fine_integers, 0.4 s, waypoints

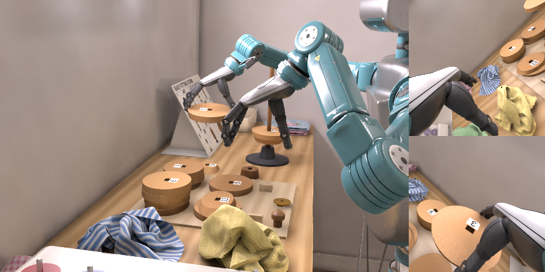R 603 -129 1021, 2 19 -98, 99 16 5, 96, tips 15 -23 117, 22 116 119, 4 111 122. L 409 319 1052, 0 0 -100, -100 0 0, 96, tips 15 12 123, 21 -106 124, 4 -106 125. Base. Camera 313 1260 1289, 21 -95 -24, -98 -22 2
60266,-12872,102113,-19569,-23088,-2358,9600,1494,-2270,11725,2163,11568,11907,415,11070,12190,40907,31945,105219,22202,-22210,15,9600,1516,1198,12310,2121,-10566,12424,410,-10620,12530,0,0,0

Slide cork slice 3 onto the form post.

56975,-21136,107399,-18757,-23634,-2131,9600,1378,-1367,12041,1978,9618,12544,499,10442,12314,40926,31954,105216,22216,-22213,3,9600,1514,1198,12310,2122,-10566,12424,410,-10620,12530,22,-75,-6
